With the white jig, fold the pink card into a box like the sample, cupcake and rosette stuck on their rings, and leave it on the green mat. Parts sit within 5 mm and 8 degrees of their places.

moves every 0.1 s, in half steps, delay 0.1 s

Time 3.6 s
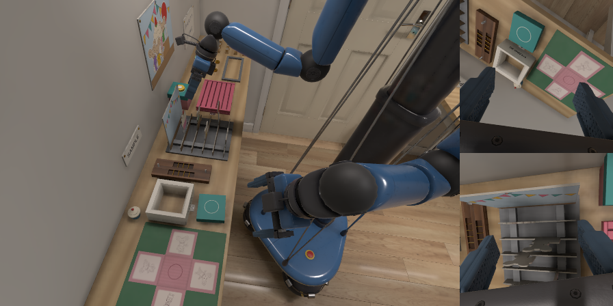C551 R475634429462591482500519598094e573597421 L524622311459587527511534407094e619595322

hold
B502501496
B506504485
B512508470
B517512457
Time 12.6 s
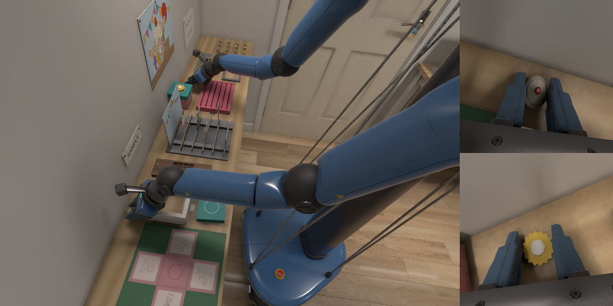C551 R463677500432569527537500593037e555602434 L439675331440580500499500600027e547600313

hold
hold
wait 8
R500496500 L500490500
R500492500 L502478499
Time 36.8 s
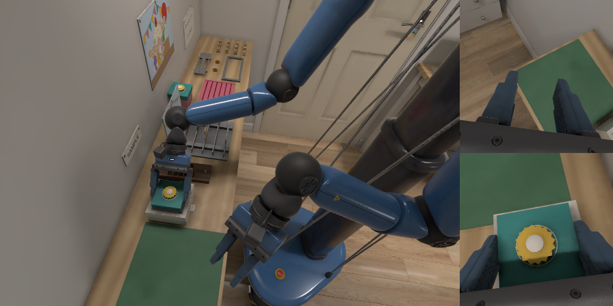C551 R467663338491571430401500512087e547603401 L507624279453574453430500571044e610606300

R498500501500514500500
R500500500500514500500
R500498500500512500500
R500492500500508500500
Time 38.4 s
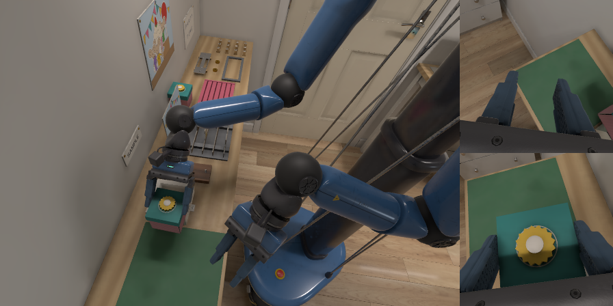C551 R470647319487571431402500519087e550603396 L507624279453574453430500571044e610606300

R517512418500496500500
R514514422500496500500
R515520423498496501500
R514530428498496501500
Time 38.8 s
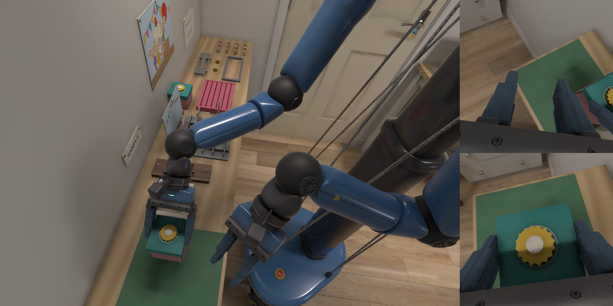C551 R474650301489571430401500516087e546600388 L507624279453574453430500571044e610606300

R513538437500496500500
R508542460500496500500
R503542482
R501532496
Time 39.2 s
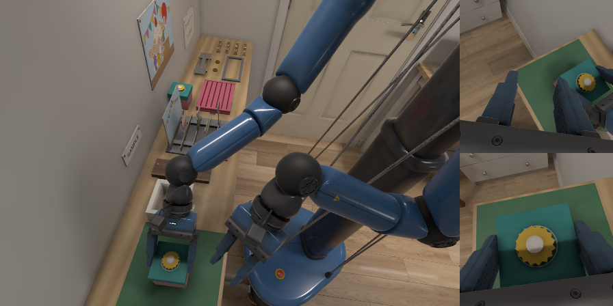C551 R476659289491571430401500513087e541594379 L507624279453574453430500571044e610606300

R501518502
R501508502
R501504502
hold
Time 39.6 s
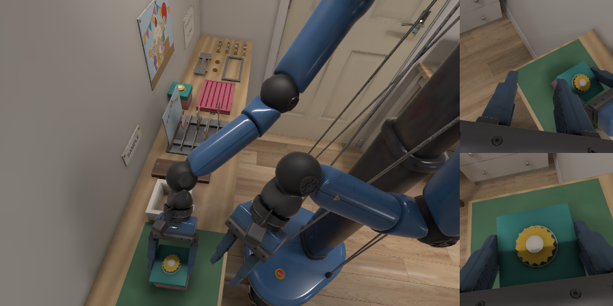C551 R476662289491570429401500513087e539593377 L507624279452574453430500571044e610606300

hold
R501504502502500499510
hold
hold
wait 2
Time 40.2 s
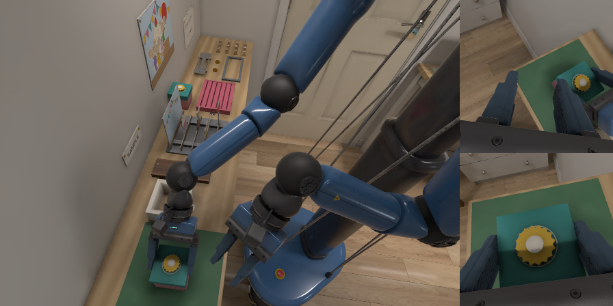C551 R476662289491570429401500513088e539593377 L507624279453574453430500571044e610606300

hold
R503494508
R504480518
R503462528
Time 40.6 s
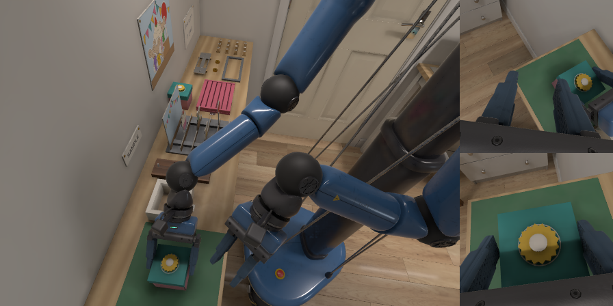C551 R476662289491571430401500512094e540593378 L507624279453574453430500571044e610606300

R505446540
R506436549
R508436548
R505446540
